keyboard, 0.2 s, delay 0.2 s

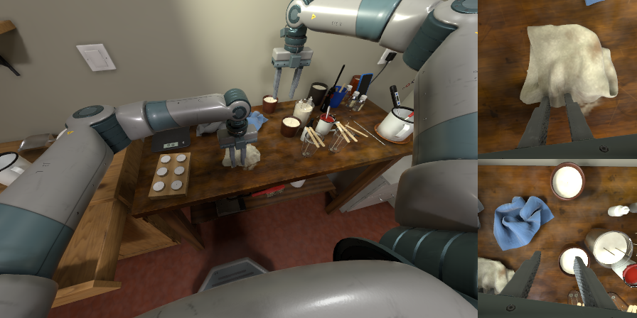R 186 346 634, 0 100 0, 99 0 11, 60. L -4 507 401, 1 100 0, 97 -1 26, 27. Base. Head -14 50. Camera 671, 0 77 64, 100 0 0

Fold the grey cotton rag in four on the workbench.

L> a1 r1 x13
